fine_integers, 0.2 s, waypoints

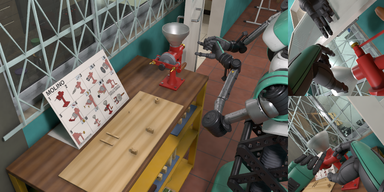R 428 -245 209, 26 96 -1, 91 -25 34, 46, tips 15 16 124, 24 77 125, 6 78 125, -10 40 66, -21 39 60. L 470 -140 244, 97 19 13, -18 98 -8, 62, tips 15 6 124, 15 -99 125, 6 -43 74, -10 -40 66, -21 -39 60. Base. Camera 140 1250 1024, 33 -71 -62, -91 -42 0
42820,-24455,20854,-12607,-13670,-16414,4609,1492,1625,12446,2381,7714,12536,646,7753,12529,-978,3995,6595,-2132,3940,5951,46994,-14031,24412,-1937,14240,926,6234,1507,610,12449,1469,-9942,12527,639,-4306,7364,-1012,-3986,6634,-2145,-3869,5958,0,0,0

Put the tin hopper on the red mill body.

done
